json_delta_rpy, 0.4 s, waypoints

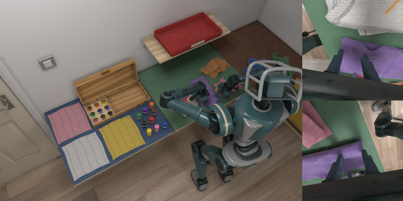R 360 -25 43, 2 36 -93, -100 6 0, 42. L 369 72 39, -3 -34 -94, 100 -7 -1, 42. Base. Camera -435 775 1570, 51 -18 -84, -31 -95 2

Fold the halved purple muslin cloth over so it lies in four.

{"right": {"position": {"x": 2.9, "y": 1.4, "z": -24.7}, "rotation": {"roll": 0.0, "pitch": -0.1, "yaw": -0.1}}, "left": {"position": {"x": 3.4, "y": -0.3, "z": -23.9}}, "base": {"forward": 0.0, "left": 0.1, "turn_left": 0.0}}
